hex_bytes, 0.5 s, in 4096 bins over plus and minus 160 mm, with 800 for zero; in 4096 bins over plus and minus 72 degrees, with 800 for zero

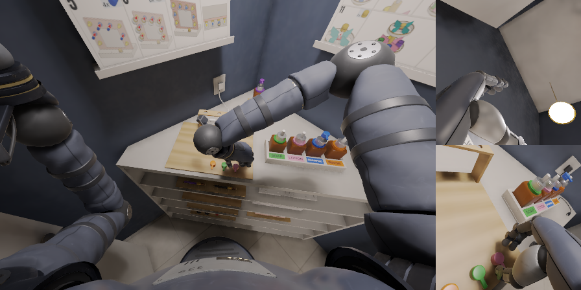R 68 465 288, 1 100 0, 91 -1 41, 33, tips 15 23 125, 24 70 125, 6 71 126, -10 40 66, -21 39 60. L -232 -42 208, 62 -70 35, 67 71 23, 96, tips 15 12 123, 21 -106 124, 4 -106 125, -13 -107 122, -28 -104 102. Camera 1393, 0 78 62, 100 0 0

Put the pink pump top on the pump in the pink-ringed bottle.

80D7EF8B4800800800C8C8018427FF7F97B67FD7FF7B47FE800800800800800800800800800800800800000800800800800800800800800800800800800800800800
